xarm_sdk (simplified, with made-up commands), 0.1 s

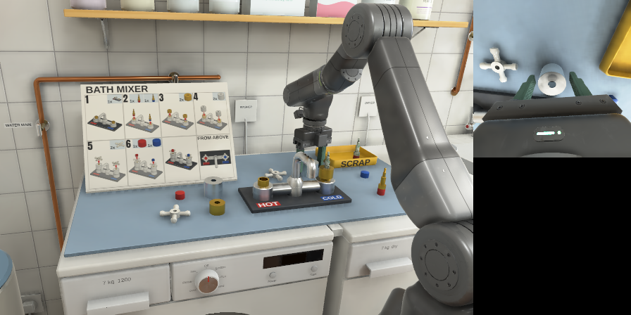R 515 -422 38, 0 0 -100, -42 -91 0, 69. Base. Camera 71 589 471, 54 -76 -36, -81 -59 3
arm.set_servo_cartesian([514.7, -422.4, 38.3, -179.9, 0.2, -25.0])
arm.set_gripper_position(537)
base.move(0.0, 0.0, 0.0)

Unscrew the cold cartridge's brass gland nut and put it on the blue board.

arm.set_servo_cartesian([514.1, -422.1, 53.2, -179.9, 0.2, -25.0])
base.move(-0.1, 0.2, 0.0)
